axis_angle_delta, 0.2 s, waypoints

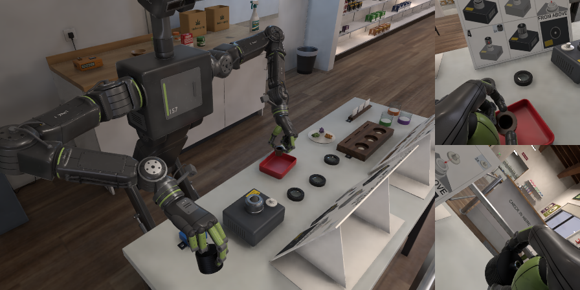R 541 -296 168, 44 -13 -89, 89 18 41, 45, tips 16 16 124, 23 75 125, 6 77 126, -10 43 56, -22 42 51. L 334 246 73, 0 -50 -87, -100 2 -1, 18, tips 17 -24 107, 18 -68 108, 6 -45 62, -10 -42 56, -22 -42 51. Base. Camera 871 -566 734, -61 57 -55, 70 72 -3

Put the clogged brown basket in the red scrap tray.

right position: 0.0 0.0 0.0; rotation: 0.98 -0.20 -0.09 0.1; gripper: 3.0; thumb: 0.2 2.9 -0.7; index: -0.1 -1.3 -0.3; middle: 0.0 -1.6 -0.5; ring: 0.0 0.0 0.0; little: 0.0 0.0 0.0
left position: 0.1 -0.1 -0.4; rotation: 0.73 0.56 0.40 0.1; gripper: 0.3; thumb: 0.0 -0.9 -0.3; index: 0.1 1.1 -0.5; middle: 0.0 0.0 0.0; ring: 0.0 0.0 0.0; little: 0.0 0.0 0.0
base: 0.0 0.0 0.0
